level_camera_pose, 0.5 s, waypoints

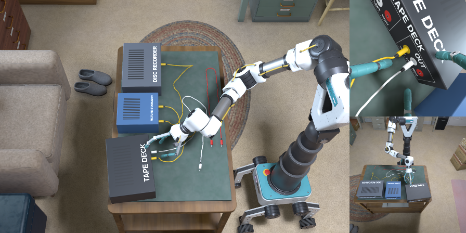R -38 1709 818, -58 81 -9, -54 -29 79, 86, tips 0 -41 200, 59 31 198, -36 21 199. Base. Camera 1785, 2 86 50, 100 -2 0
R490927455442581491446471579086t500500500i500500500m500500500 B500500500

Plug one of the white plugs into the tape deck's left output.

R491928455445583491445472579060t500518500i499502501m519488500
